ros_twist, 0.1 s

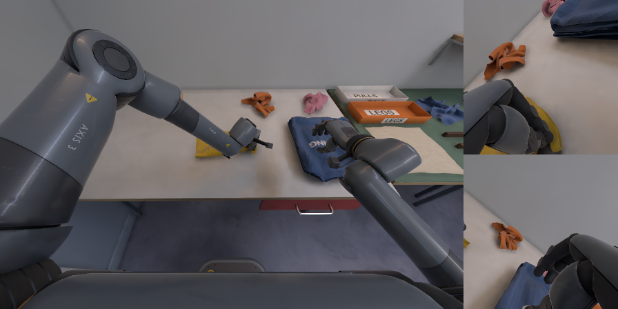R 497 -298 965, 43 2 -90, 90 5 43, 40, tips 17 18 124, 26 75 125, 6 75 124, -15 75 121. L 591 -92 821, 2 -2 -100, -94 33 -3, 0, tips 13 -44 123, 23 -43 122, 6 -53 126, -13 -48 121. Base. Head 0 52. Camera 126 0 1358, 62 0 -78, 0 -100 0

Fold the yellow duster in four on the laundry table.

right_twist: {linear: {x: 0.000, y: 0.000, z: 0.000}, angular: {x: 0.00, y: 0.00, z: 0.00}}
right_gripper: {position: 0.040}
right_thumb: {thumb_x: 0.000, thumb_y: 0.000, thumb_z: 0.000}
right_index: {index_x: 0.000, index_y: 0.000, index_z: 0.000}
right_middle: {middle_x: 0.000, middle_y: 0.000, middle_z: 0.000}
right_ring: {ring_x: 0.000, ring_y: 0.000, ring_z: 0.000}
left_twist: {linear: {x: -0.004, y: -0.001, z: 0.027}, angular: {x: 0.00, y: 0.00, z: 0.00}}
left_gripper: {position: 0.000}
left_thumb: {thumb_x: 0.000, thumb_y: 0.000, thumb_z: 0.000}
left_index: {index_x: 0.000, index_y: 0.000, index_z: 0.000}
left_middle: {middle_x: 0.000, middle_y: 0.000, middle_z: 0.000}
left_ring: {ring_x: 0.000, ring_y: 0.000, ring_z: 0.000}
cmd_vel: {linear: {x: 0.000, y: 0.000}, angular: {z: 0.00}}
head: {pan: 0.00, tilt: 0.00}
